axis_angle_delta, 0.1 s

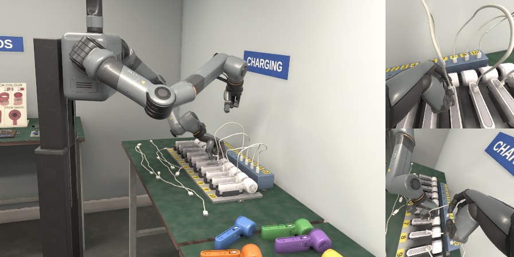R 587 21 321, -9 -1 -100, 20 98 -3, 6, tips 17 30 108, 25 62 109, 6 44 75, -13 40 66. L 568 90 85, 21 -36 -91, -84 -54 2, 0, tips 16 -35 108, 24 -52 109, 6 -44 64, -13 -42 57. Base. Camera 439 -1430 627, 1 97 -25, 100 1 5

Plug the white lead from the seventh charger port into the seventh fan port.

right position: 0.0 0.0 0.0; rotation: -0.57 0.81 -0.10 0.2; thumb: 0.0 0.0 0.0; index: 0.0 0.0 -0.1; middle: 0.0 0.0 0.0; ring: 0.0 0.0 0.0
left position: 0.0 0.1 -0.4; rotation: 0.59 -0.75 0.30 0.1; gripper: 0.0; thumb: 0.3 -1.4 -0.6; index: -0.1 1.3 -0.9; middle: 0.0 -0.1 -0.1; ring: 0.0 -0.1 -0.1
base: 0.0 0.0 0.0
